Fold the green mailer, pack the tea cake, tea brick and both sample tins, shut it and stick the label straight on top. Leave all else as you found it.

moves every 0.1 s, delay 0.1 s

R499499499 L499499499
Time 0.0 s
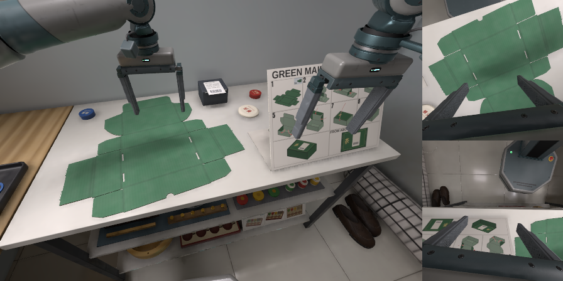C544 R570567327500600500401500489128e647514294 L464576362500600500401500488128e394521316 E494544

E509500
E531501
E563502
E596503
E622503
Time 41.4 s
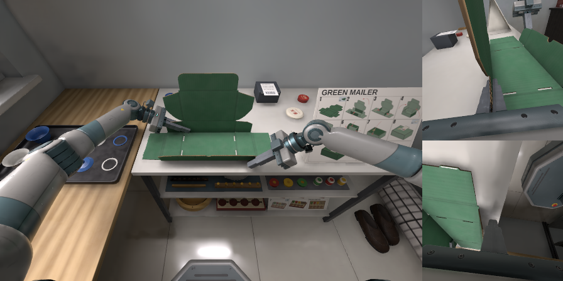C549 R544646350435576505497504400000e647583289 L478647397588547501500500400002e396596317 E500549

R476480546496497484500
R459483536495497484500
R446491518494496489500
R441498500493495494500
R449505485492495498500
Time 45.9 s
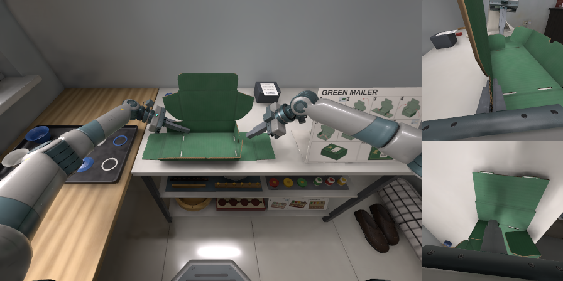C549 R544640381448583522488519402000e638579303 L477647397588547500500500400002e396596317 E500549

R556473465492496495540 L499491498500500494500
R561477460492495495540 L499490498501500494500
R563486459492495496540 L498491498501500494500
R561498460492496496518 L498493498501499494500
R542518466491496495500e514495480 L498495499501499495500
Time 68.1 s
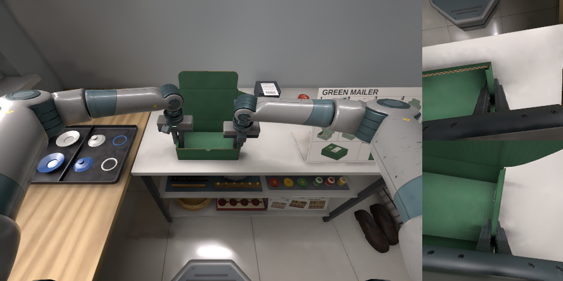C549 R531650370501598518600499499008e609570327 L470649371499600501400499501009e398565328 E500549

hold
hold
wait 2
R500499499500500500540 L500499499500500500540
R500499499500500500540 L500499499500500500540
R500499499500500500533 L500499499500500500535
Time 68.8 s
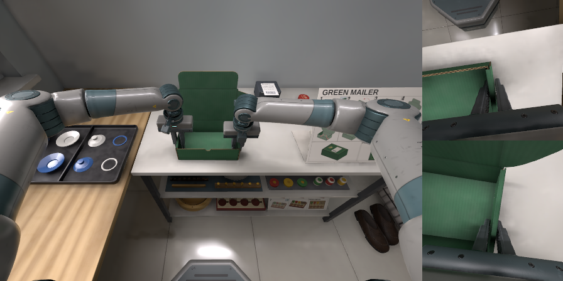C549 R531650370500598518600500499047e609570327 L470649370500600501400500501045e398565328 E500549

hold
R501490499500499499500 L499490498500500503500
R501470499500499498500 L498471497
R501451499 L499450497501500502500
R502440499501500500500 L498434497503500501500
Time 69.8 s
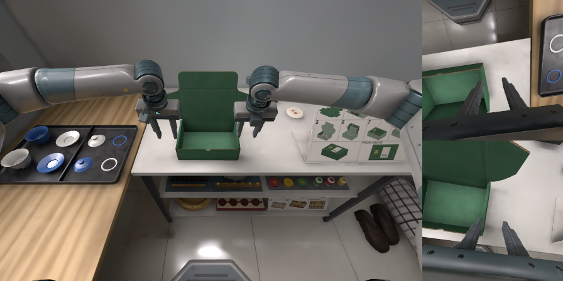C549 R542622364500597525600500500050e623555321 L456622361499598519400499500050e378550318 E500549

R553496469501500500500 L468497477
R548501477
R532503488 L498501498500500500500
R514502495
hold
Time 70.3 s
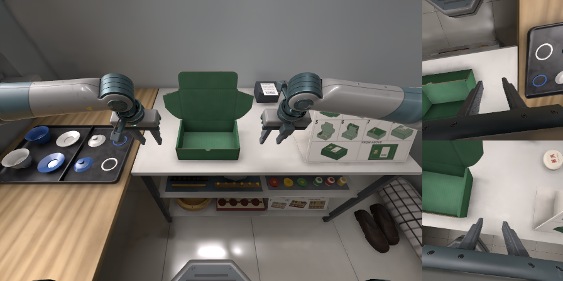C549 R558621356499597526600501500050e638555309 L448621356500596526400500500050e368550310 E500549

hold
hold
hold
hold
R500499499
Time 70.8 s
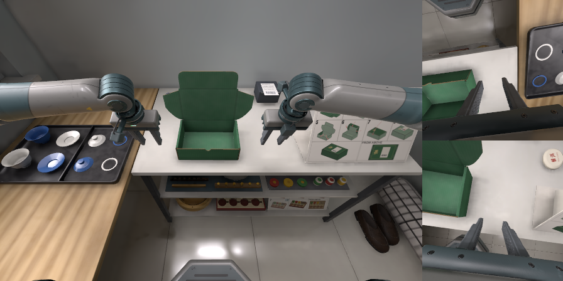C549 R558621356500597526600500500050e638555309 L448621356500597526400500500050e368550310 E500549

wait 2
R500498499e499497501 L500498499
R500494499e499492501 L501494499e501492502
R500487499e499486501 L500487499e502487502
R500480499e499481501 L500480499e501481501
R500473499e499476501 L500473499e501476501
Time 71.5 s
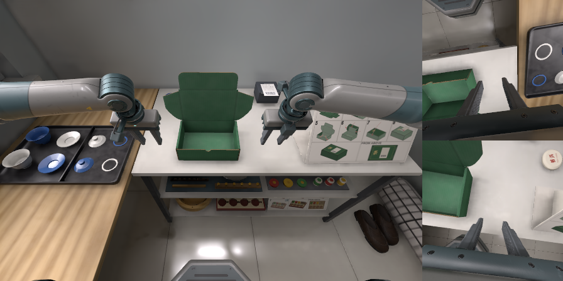C549 R558621356500597526600500500050e638552309 L448621356500597526400500500050e368548310 E500549

R500468499e499472501 L500468499e501472501
R500468499e499472501 L500468499e501471501
R500470499e499473501 L500471499e501473501
R500473499e499475501 L500473499e501475501
R500475499e499476501 L500475499e501477501
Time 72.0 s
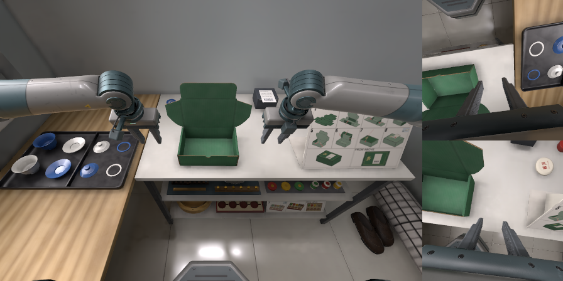C549 R558619356500597526600500500050e638552309 L448619356500597526400500500050e368547310 E500549

R500477499e499478501 L500476499e501478501
R500477499e499479501 L500477499e501479501
R500479499e499481501 L500479499e501480501
R500479499e499481501 L500479499e501481501
R500481499e499482501 L500481499e502483501
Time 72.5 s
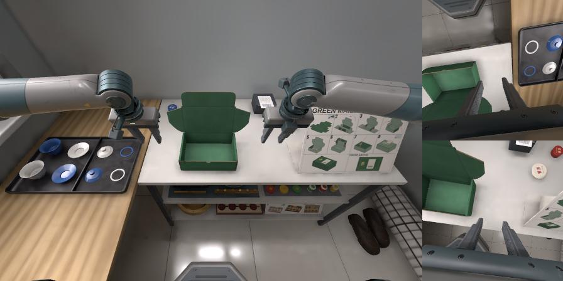C549 R558619356500597526600500500050e638551309 L448619356500597526400500500050e368547310 E500549

R500481499e498481500 L500481499e502483501
R500477498e498478500 L500478499e502479501
R500473498e498475500 L500473499e502475501
R500472499e499474501 L500472498e501472501
R500475499e499477501 L500475498e501476501
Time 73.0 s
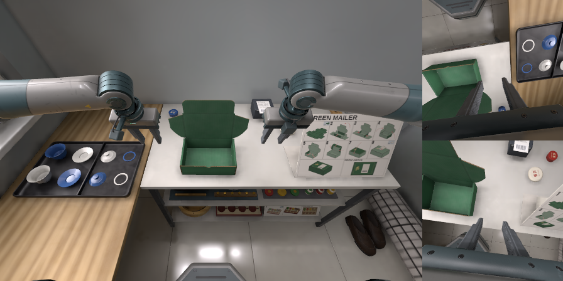C549 R558619355500597526600500500050e638552309 L448620356500597526400500500050e368548309 E500549

R500481499e499481501 L500481499e502481501
R500488499e498487501 L500488499e502487501
hold
hold
L500499499
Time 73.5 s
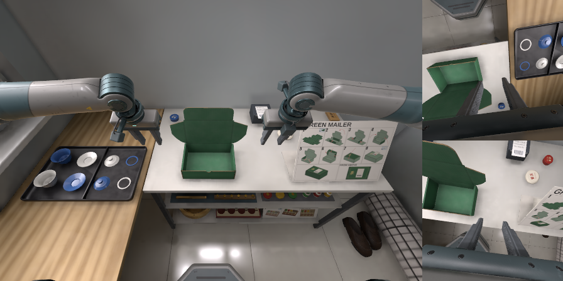C549 R558622356500597526600500500050e638555309 L448622356500597526400500500050e368550310 E500549

hold
hold
hold
B500498502
B500491509
B499482518
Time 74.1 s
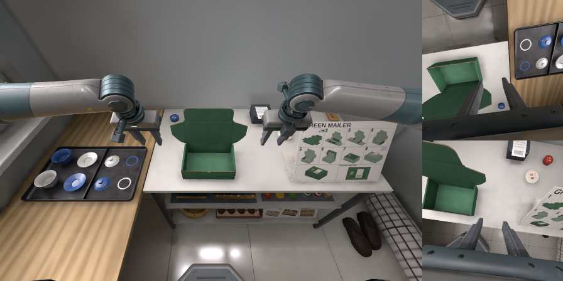C549 R559622356500597526600500500050e639554310 L449622356500597526400500500050e369550309 E500549

B499473527
B499464535
B499457542
B499450549
B500445556
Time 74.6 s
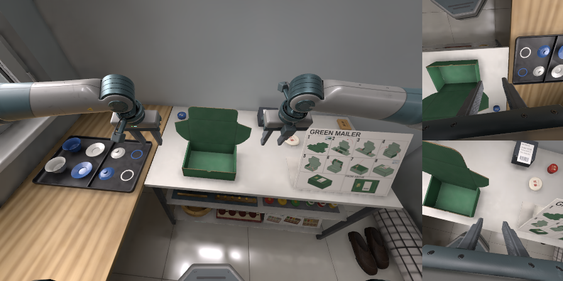C549 R559622356500597526600500500050e640554311 L449622356500597526400500500050e370550307 E500549

B500440561
B500436564
B500433567
B500431569
B500431569
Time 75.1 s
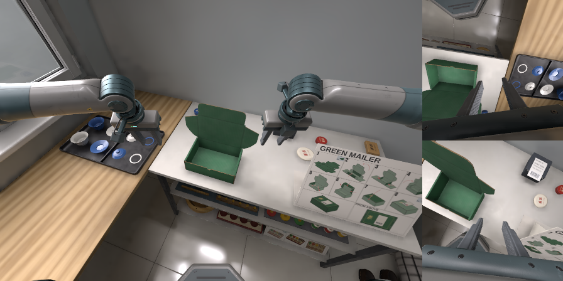C549 R558622356500597526600500500050e640554313 L448622356500597526400500500050e370550306 E500549

B501432568
B501434566
B500437563
B500442559
B500447554
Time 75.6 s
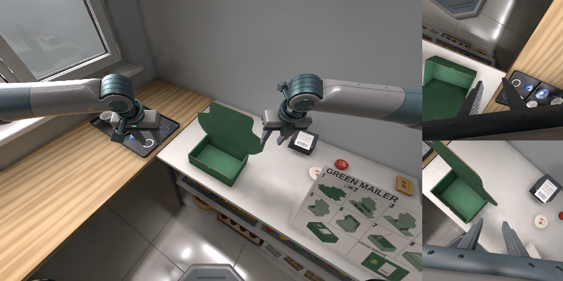C549 R558622356500597525600500500050e639554312 L448622356500597526400500500050e369550307 E500549

B499453547
B499460540
B499468532
B499477523
B499486514
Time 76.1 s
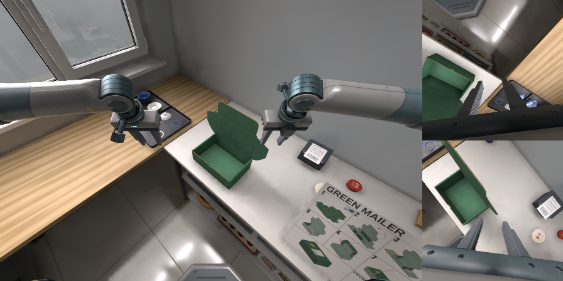C549 R558622356500597526600500500050e637554310 L448622356500597526400500500050e368550309 E500549

B500494506
hold
hold
hold
hold
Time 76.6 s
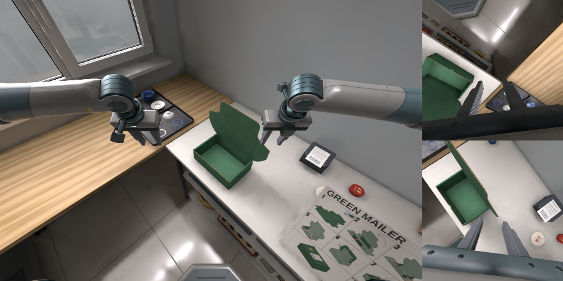C549 R559622356500597526600500500050e638554309 L448622356500597526400500500050e369550309 E500549

hold
E492500
E468502
E436505
E408508
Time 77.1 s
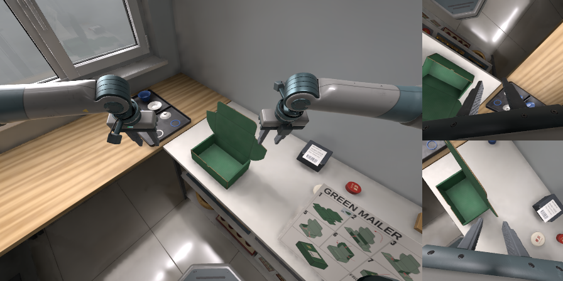C549 R549621359498597526600500507050e632554318 L439622351498597526400500493050e363550300 E496549

E397509
E405508
E432506
hold
hold
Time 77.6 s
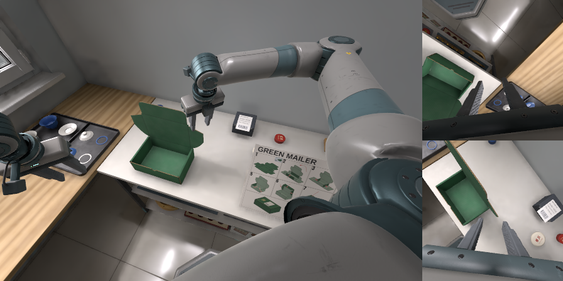C551 R485621367487597522586500552050e577554368 L391621310487597522414500449050e346549229 E469551

hold
hold
hold
hold
R500499499500500500540
R500499499500500500540
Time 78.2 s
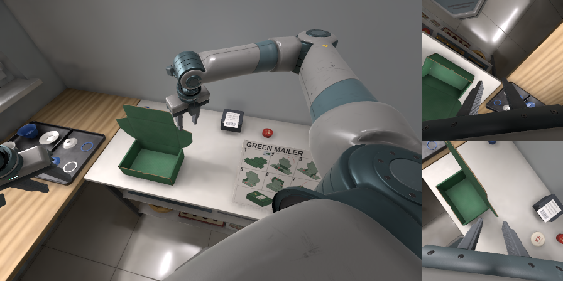C551 R481621366486597521584500555062e573553370 L388621306486597522416500446050e346549224 E467552

R501499499500500500540
R501499499500500500531
hold
hold
hold
R513506504
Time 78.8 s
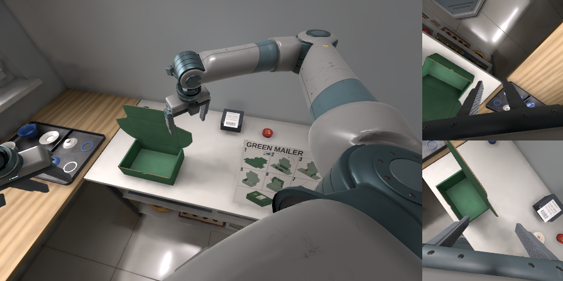C551 R481621366486597521584500555121e573553370 L388621306486597522416500446050e346549224 E467552

R532516512
R550526518500503500500
R558531521499509500500
R559534521498515500500
R558536520498520500500
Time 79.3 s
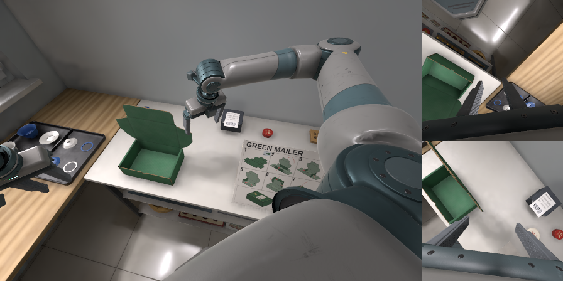C551 R499631373488597521588501547121e592558364 L388621306486597522416500446050e346549224 E467552

R557538519498523499500
R556540518498525499500
R556540517498525499500
R556541516499524499500
R555541515500519499500e526504483
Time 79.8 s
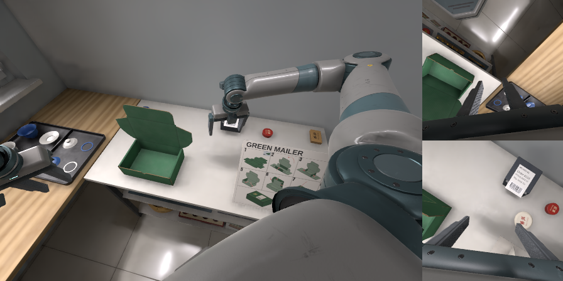C551 R524649382497598520599501512121e608562355 L388621306486597522416500446050e346549224 E467552

R554542514500511499500e525502483
R553543513e523503483
R552544512501502500500e521502484
R551545510501501500500e518504485
R551546509
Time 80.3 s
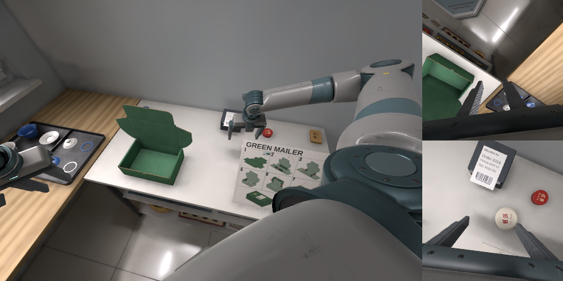C551 R547669388499598521600500502121e618563348 L388621306486597522416500446050e346549224 E467552

R540537505
R523521502
hold
hold
R500498499
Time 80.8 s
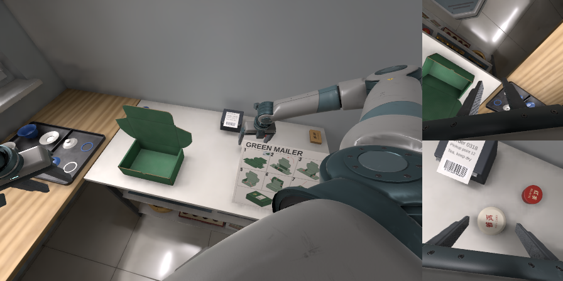C551 R557679390499598521600500502121e621564345 L388621306486597522416500446050e346549224 E467552

hold
R500509500
R500524500
R500532500
R499529500
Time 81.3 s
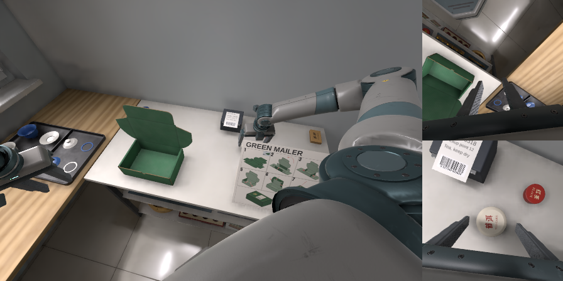C551 R557686390499598521600500502121e618568346 L388621306486597522416500446050e346549224 E467552

R499519499
hold
hold
hold
hold
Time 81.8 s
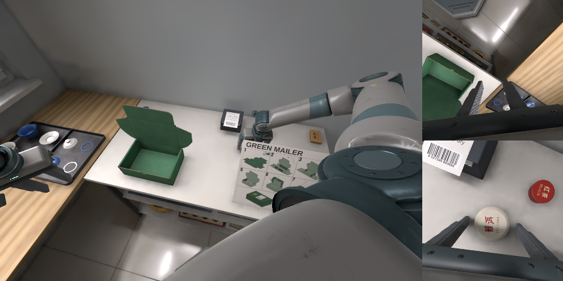C551 R557691390499598521600500502121e616570347 L388621306486597522416500446050e346549224 E467552

R500499499
hold
hold
R499498498
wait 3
R499499499500500500461
hold
R500499499
hold
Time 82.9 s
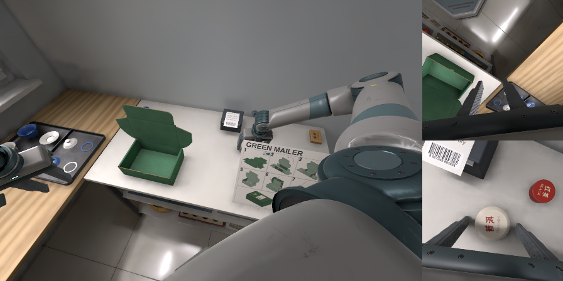C551 R557691390499598521600500502121e616570347 L388621306486597522416500446050e346549224 E467552

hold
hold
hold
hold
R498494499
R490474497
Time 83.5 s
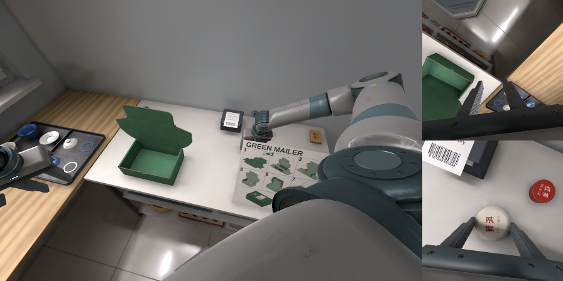C551 R557691390499598521600500502090e617570347 L388621306486597522416500446050e346549224 E467552

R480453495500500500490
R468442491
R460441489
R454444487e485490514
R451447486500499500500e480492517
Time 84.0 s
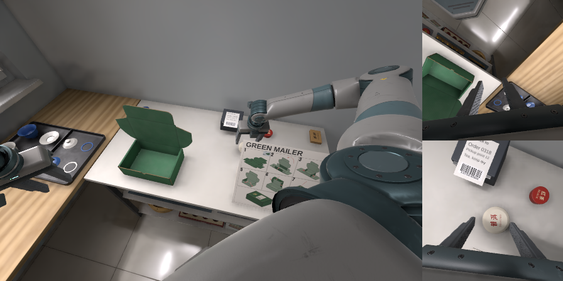C551 R545671387499598521600500502081e616564349 L388621306486597522416500446050e346549224 E467552

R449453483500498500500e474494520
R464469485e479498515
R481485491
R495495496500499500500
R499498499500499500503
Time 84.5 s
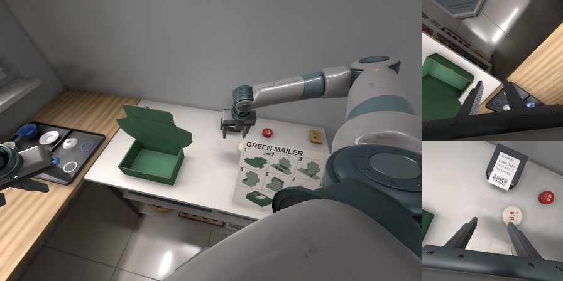C551 R530656382499598521600500504080e610563354 L388621306486597522416500446050e346549224 E467552

hold
hold
R514513503500500500539
R528528508500501500500
R541539511
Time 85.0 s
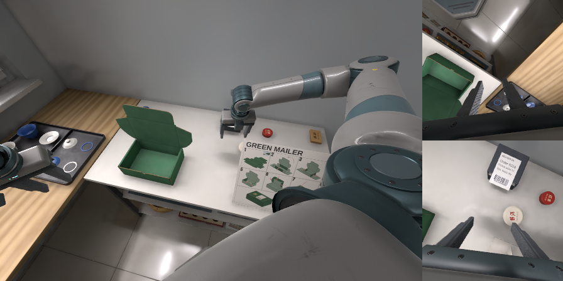C551 R532658383499598521600500504122e612563352 L388621306486597522416500446050e346549224 E467552

R543542511500501500500
R543543511500501500500
R539543511
R529545508501501500500
R518545504
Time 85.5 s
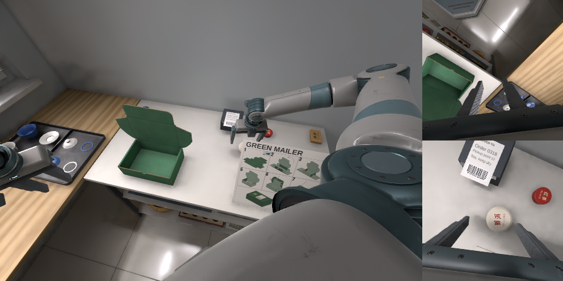C551 R549677388499598520600500503122e617567348 L388620306486597522416500446050e346549224 E467552

R507537501
R502526500
R500513499
hold
hold
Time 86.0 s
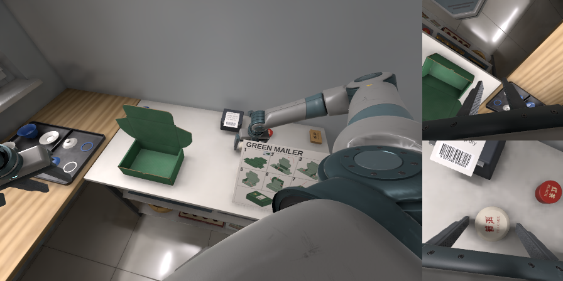C551 R553691389499598521600500502122e614572348 L388621306486597522416500446050e346549224 E467552

hold
R499500499500500500461
hold
hold
hold
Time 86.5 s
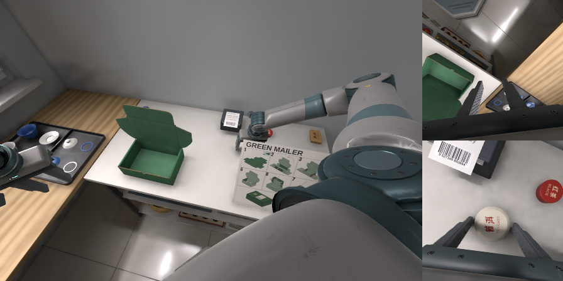C551 R553691389500598521600500502090e614572349 L388621306486597522416500446050e346549224 E467552

hold
R500498499
R499490499500500500490
R498479499
R497467498
R495458497
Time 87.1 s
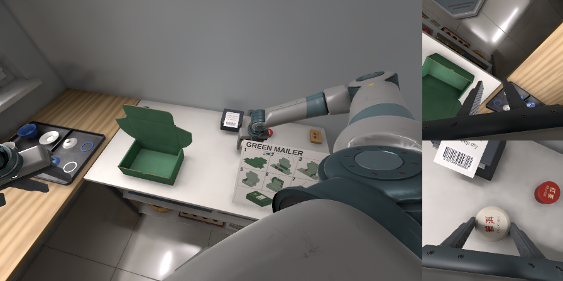C551 R552686389499598521600500502090e616569348 L388621306486597522416500446050e346549224 E467552

R485449495e505480501
R474443493
R462442490
R454445488
R447451484500496500500
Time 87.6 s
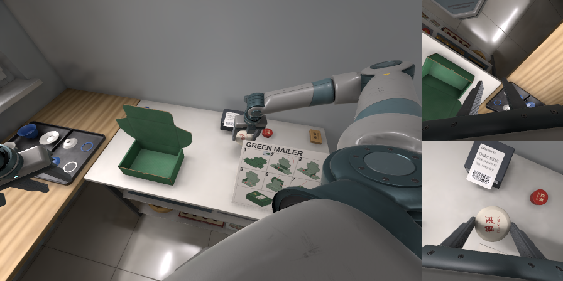C551 R540663386499598521600500502090e615563350 L388621306486597522416500446050e346549224 E467552

R443458480500492500500
R441468473500486500500
R440478465499481500500e459503524
R441488458499478500500
R443497454500477500500
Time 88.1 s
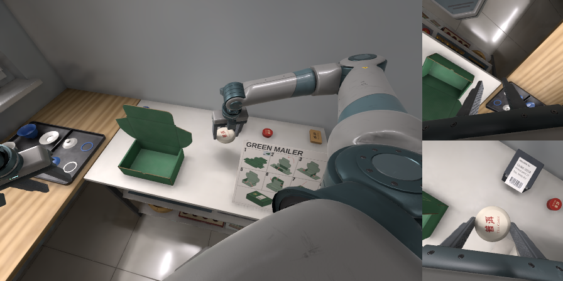C551 R515650374495598520597500524090e600563359 L388620306486597522416500446050e346549224 E467552

R444506452500478500500
R443512454500479500500
R440515461500483500500
R436515471500488501500
R432514483500494501500
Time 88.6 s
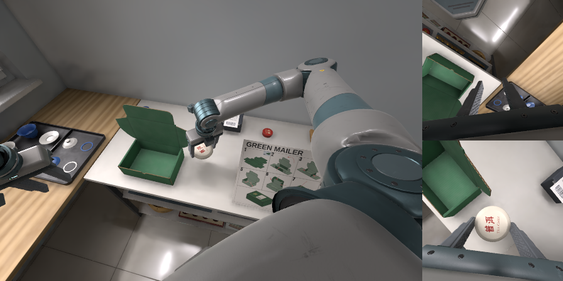C551 R489654357490598518587499550090e575572367 L388620306486597522416500446050e346549224 E467552

R430513492
R429511499e428511503
R429510505
R429509510
R430509513
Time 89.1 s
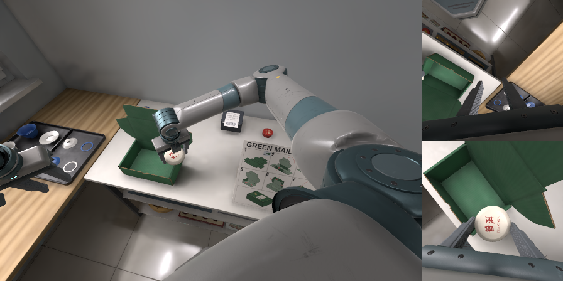C551 R458661357490598517586499552090e545578368 L388621306486597522416500446050e346549224 E467552

R430508516
R431507519
R432507522
R436506522
R456503516
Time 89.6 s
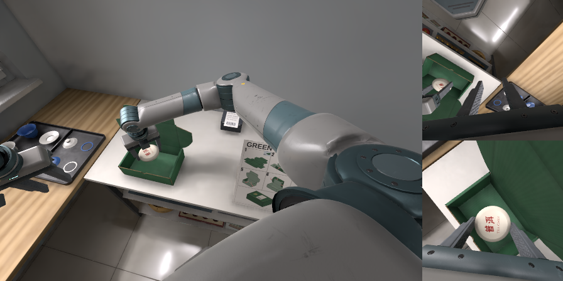C551 R428665365490598517586499552090e517580361 L388621306486597522416500446050e347549224 E467552

R478500508
hold
hold
hold
hold
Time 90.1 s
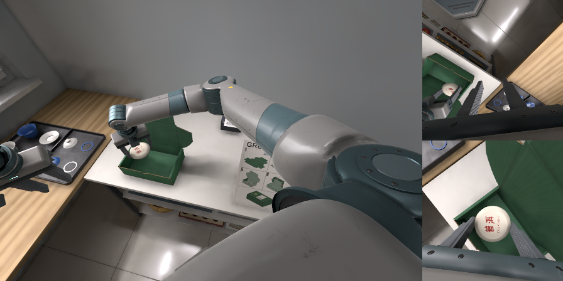C551 R422665367489598518586500552090e512580359 L388621306486597522416500446050e346549224 E467552

hold
R501499500
R502499501
hold
hold
